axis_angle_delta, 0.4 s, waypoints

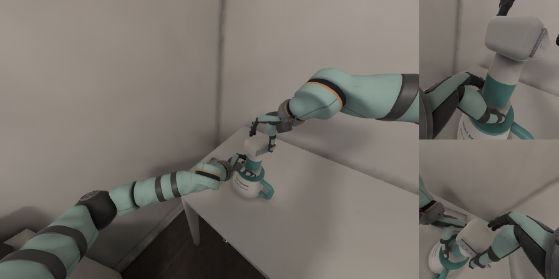R 541 -162 248, 0 -1 -100, 91 42 0, 72, tips 13 -3 105, 18 82 106, 3 83 106. L 543 -154 118, 0 -87 -50, -100 0 0, 60, tips 12 -6 105, 20 -78 107, 5 -78 105. Base. Head 0 26. Camera 201 -1 521, 78 0 -62, 0 -100 0

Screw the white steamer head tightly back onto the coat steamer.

right position: 0.0 0.1 -1.2; rotation: 0.02 0.03 -1.00 4.3; gripper: 4.1; thumb: 0.0 0.5 0.0; index: 0.0 -1.6 -0.1; middle: 0.0 -1.8 0.0
left position: 0.0 -0.1 0.0; gripper: 4.5; thumb: 0.4 -4.6 -1.4; index: -0.1 1.6 0.1; middle: 0.0 2.7 -0.6
base: 0.0 0.0 0.0
